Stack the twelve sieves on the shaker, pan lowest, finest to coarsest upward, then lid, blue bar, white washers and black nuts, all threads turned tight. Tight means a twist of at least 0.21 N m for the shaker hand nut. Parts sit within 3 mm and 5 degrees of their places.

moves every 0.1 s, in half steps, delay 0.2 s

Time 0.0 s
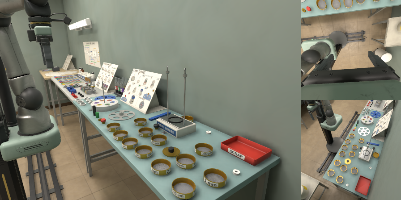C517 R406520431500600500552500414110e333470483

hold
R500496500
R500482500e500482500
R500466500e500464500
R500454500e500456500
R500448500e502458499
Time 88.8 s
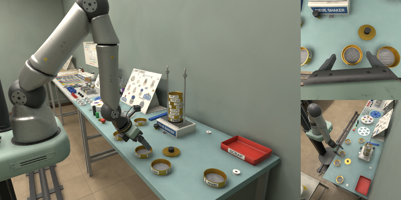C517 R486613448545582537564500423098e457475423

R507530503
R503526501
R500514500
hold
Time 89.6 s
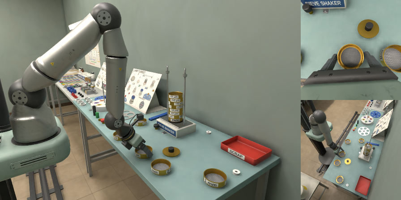C517 R488621448545582536562500422087e463482425

R500500500500500500490
R500500500500500500490
R500500500500500500490
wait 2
R499478503
R503452508
R509426521
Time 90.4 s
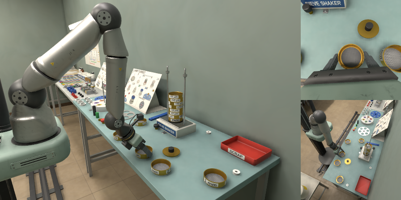C517 R488619448545582536562500422079e461481425

R516412535
R523408552500502500500
R528414563
R533422571501502502500
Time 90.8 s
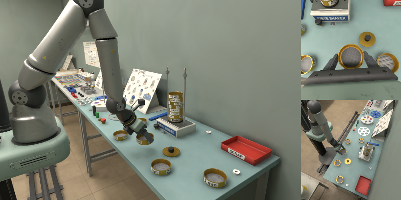C517 R492599458546582535561500421079e445465426

R537426576
R538430578500502500500
R536432579
R537432581502502499500
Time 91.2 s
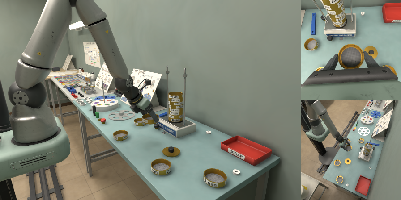C517 R499585472545582534560500420079e433458429

R541432579502502499500
R546438580500502500500
R554446577500502500500
R566456576
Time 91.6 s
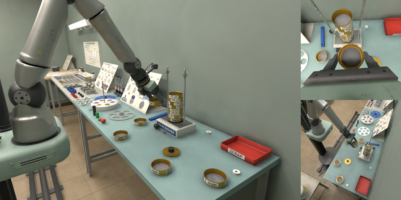C517 R508570490546582534559500419079e430457433

R573466574
R578478566
R574488556
R554500538
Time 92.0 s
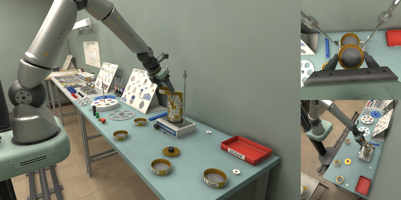C517 R525562507546582534559500419079e438463439

R533510521
R516518509
R507520503
R500512500
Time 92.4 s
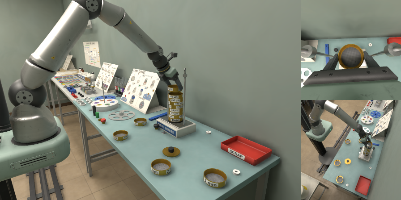C517 R532564512546582534559500419079e445469443

hold
hold
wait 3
R500504500
R500508500
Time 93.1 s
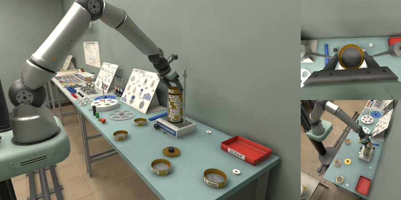C517 R532566512546582534559500419079e446469444

R500510500
R500510500
R500510500
R500510500
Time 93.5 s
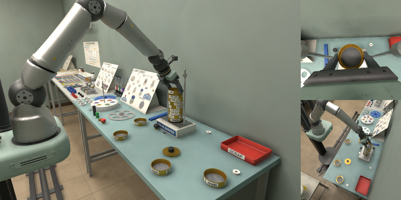C517 R532568512546582534559500419079e446470444

hold
R499504498500502500500
hold
hold
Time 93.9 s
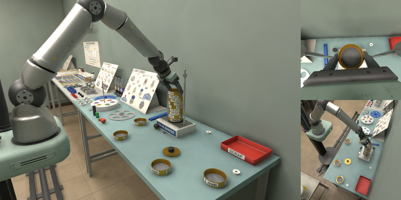C517 R532569512547582534558500419079e446470445

hold
R500500500500500500500
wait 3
R500500500500500500510
hold
hold
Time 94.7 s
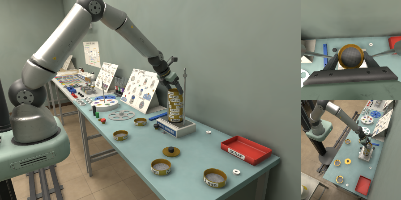C517 R532569512547582533558500419079e446470445

hold
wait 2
R487490492
R471478478
R449472467500502500500
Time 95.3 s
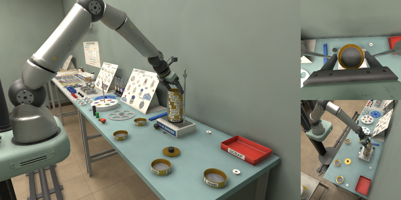C517 R531569512547582533558500419089e445469445

R433482461501506502500
R420512467498510501500
R417540474498514501503
R417554484500514500500
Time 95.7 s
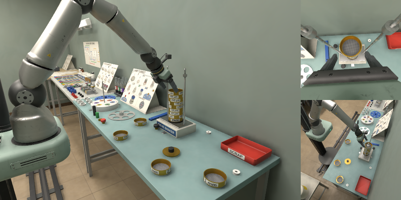C517 R517566503548582531555500416089e433461443

R420554484500512500500
R423554486498512501500
R428554486498514501500
R425554485500514500500
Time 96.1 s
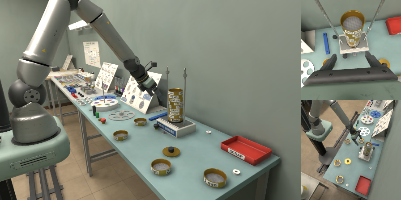C517 R501576500550582528547500412092e419459457

R421556486500514500503
R418560485500516500500
R418560485499516498500
R418560485497516499500
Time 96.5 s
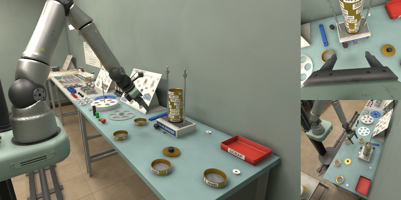C517 R482590496553582521536501407095e405464473

R418560485498516501503
R421558483500514500500
R422556485500514500500
R435546489500512500500
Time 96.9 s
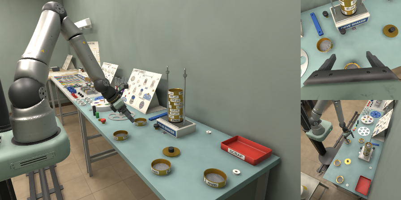C517 R464603493556582514525500403098e391474487

R451534492500508500500
R471522493498506501500
hold
R498502501501500502500
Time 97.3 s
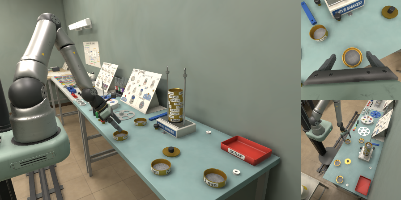C517 R454610491557582510518500402098e382481494

hold
hold
hold
hold
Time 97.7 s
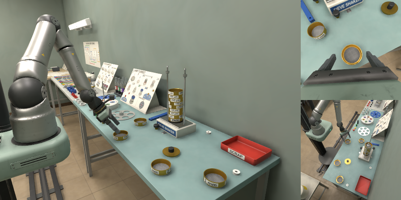C517 R453611491556582510517500402098e382481493

R507510500500494500500
R510522501500488500500
R512530499500486500500
R510532501500486500491
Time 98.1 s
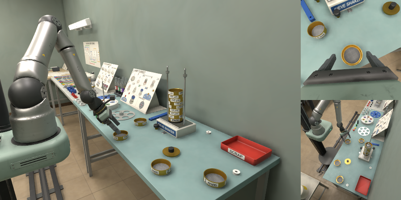C517 R454613491556582513522500402098e386483495

R507532500500490500500
R504528499
R500518500
hold
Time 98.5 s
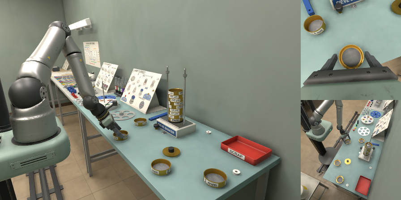C517 R456620491555582517529500404089e392489500

hold
R500498500500500500460
R500500500500500500460
R500500500500500500460
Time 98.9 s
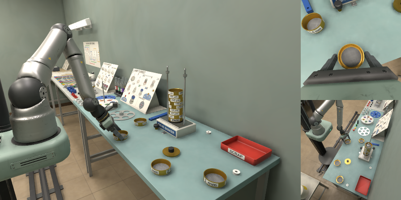C517 R456621491555582516529500404079e392490500

R500500500500500500490
R500500500500500500490
R500500500500500500490
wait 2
R503480501
R507456500
R517432501
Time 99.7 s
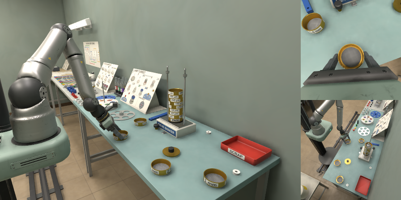C517 R456618491555582517529500404079e392488499

R531416503500498500500
R548412507500494500500
R559416509500490500500
R569422509500490500500
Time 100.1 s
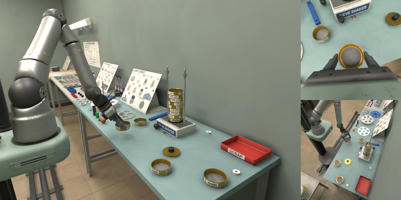C517 R464600492554582518532500405079e393471484

R574426510500492500500
R577430511500492500500
R577432511500492500500
R579432510502490499500
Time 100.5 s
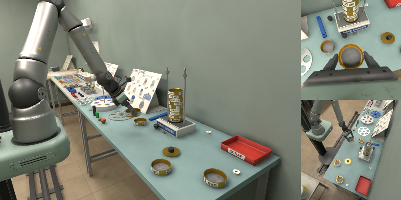C517 R481584494552582522538500408079e402460468

R577432511502490499500
R578434513499490498500
R579436514499492498500
R583442519502492499500
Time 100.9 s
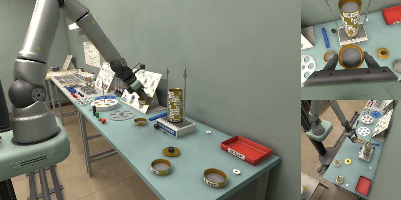C517 R495571496551582525544500410079e412455452

R587450526503490501500
R590462534
R590470541
R582480544
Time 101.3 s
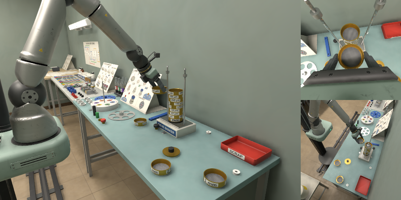C517 R514560502550582528549500413079e426457444

R574490539
R553502529
R529512519
R511516509
